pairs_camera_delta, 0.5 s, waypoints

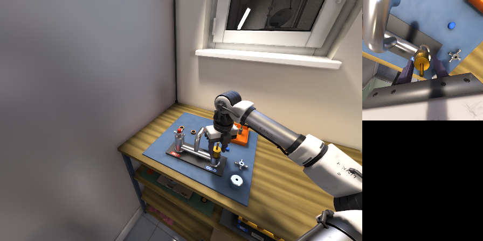R 150 124 567, 0 82 58, 97 -14 20, 47. Base. Camera 526, 0 -82 -58

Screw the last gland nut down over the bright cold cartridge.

position x=-1 y=+0 z=+0 rotation rx=+0.0 ry=-0.1 rz=+0.0 grip=-40 | base forward=+0 left=+0 turn_left=+0.0
